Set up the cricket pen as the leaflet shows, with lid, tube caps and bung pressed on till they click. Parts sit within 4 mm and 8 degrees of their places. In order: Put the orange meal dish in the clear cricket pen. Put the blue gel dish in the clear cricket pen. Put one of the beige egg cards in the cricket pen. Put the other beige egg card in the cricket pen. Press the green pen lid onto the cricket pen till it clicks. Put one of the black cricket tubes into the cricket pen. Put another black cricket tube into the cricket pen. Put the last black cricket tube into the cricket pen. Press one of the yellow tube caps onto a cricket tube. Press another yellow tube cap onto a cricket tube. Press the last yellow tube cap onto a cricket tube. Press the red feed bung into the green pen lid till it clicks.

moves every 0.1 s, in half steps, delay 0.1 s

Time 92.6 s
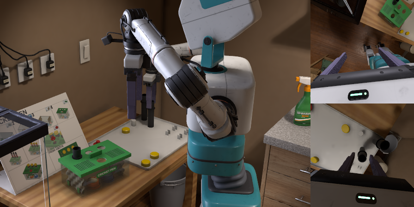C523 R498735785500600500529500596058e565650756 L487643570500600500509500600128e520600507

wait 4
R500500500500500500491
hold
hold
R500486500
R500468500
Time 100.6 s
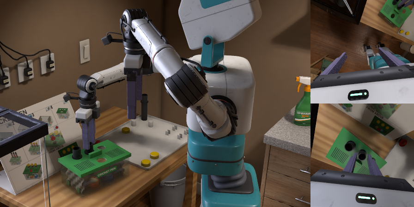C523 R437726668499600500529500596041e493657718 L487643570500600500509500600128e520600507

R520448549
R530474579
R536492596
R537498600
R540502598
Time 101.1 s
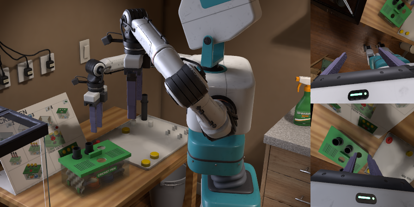C523 R444719688499600500529500596041e505653734 L487643570500600500509500600128e520600507

R538502598
R538502598
R538502598
R538500598
R537500600e564488535
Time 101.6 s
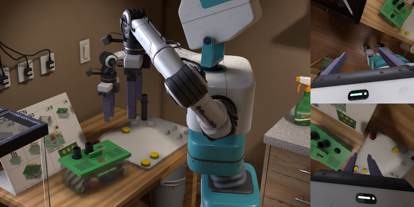C523 R455719715499600500529500596041e523653748 L487643570500600500509500600128e520600506

R538500598
R538500598500500500517
R538502598
R537502600
R538500598
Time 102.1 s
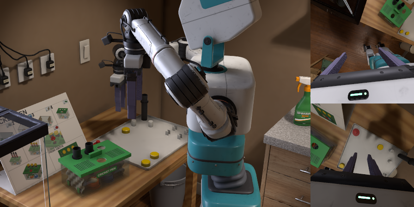C523 R464719739499600499529501596041e537651753 L487643570500600500509500600128e520600507

R538500598
R538500598
R538500598
R538500598
R538502598
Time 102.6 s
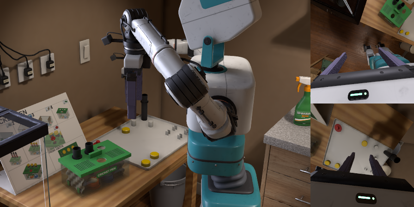C523 R476719769499600499529501596058e550651756 L487643570500600500509500600128e520600507

R538502598
R537500600
R536500598
R534502592
R528506577502500498500
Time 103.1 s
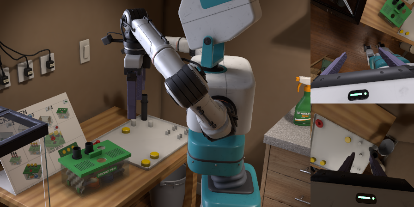C523 R486720795499600499529501596058e550651756 L487643570500600500509500600128e520600507

R523510559
R514514537
R507514520
R502512510
R500508504
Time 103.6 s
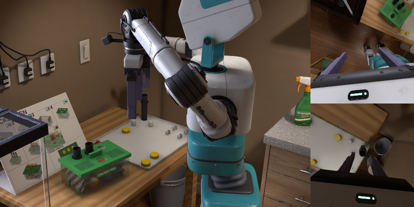C523 R489723805500600499529501596058e546652756 L487643570500600500509500600128e520600507

hold
hold
hold
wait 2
R500516500
R500530500
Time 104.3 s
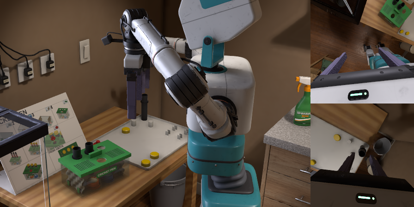C523 R489724805500600500529500596058e546653755 L487643570500600500509500600128e520600507

R498540500e496504498
R498542500e494502498
R498538500
R500530500
R500516500
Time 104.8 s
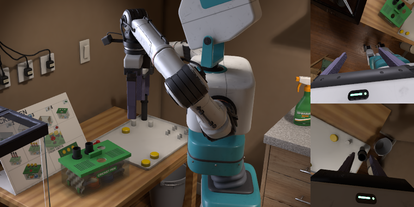C523 R489735805500600500529500596058e544654755 L487643570500600500509500600128e520600507

hold
R500500500
R500500500500500500466
hold
hold
hold
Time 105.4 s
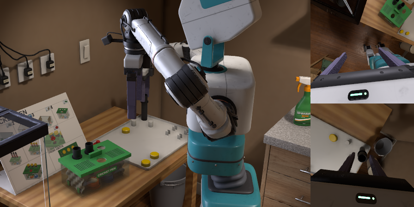C523 R489735805500600500529500596046e544655755 L487643570500600500509500600128e520600507

hold
hold
hold
R500500500500500500491
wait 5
R500486500
R500468500
R500440498
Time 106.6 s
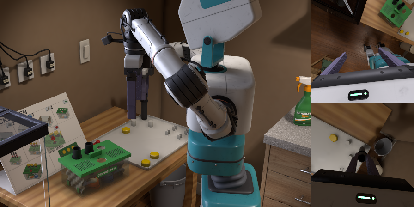C523 R489733805500600500529500596030e544654755 L487643570500600500509500600128e520600507

R497420488500498500500
R488420461500496500500
R479434435500494500500
R474456415498494500500
R468476402498494500500
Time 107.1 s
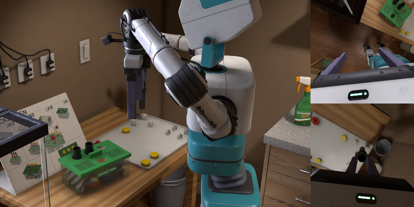C523 R486715795499600501526499597030e550650756 L487643570500600500509500600128e520600507

R467488398498492500500
R467490396498492498500
R467490396496492498500
R467490396498492500500
R467490398498490500500
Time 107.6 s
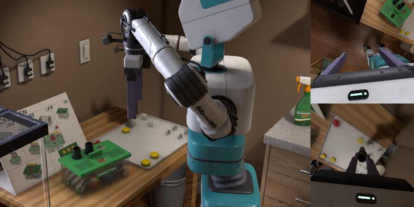C523 R477711767500600501519499598030e552649756 L487643570500600500509500600128e520600507

R467490398498490500500
R467490398498492500500
R467490398498492500500e456492492 Le498500500
R467490398498490500500
R467488398498490500500
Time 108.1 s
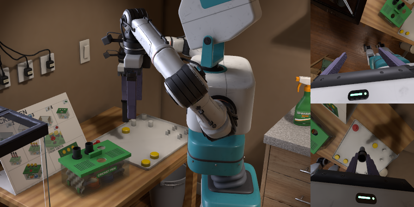C523 R468708740500600500511500599030e542649755 L487643570500600500509500600128e520600507

R467488398500492500500
R467488400500492500500
R467488398498492500500
R467490398498492500500
R467490400500492500500
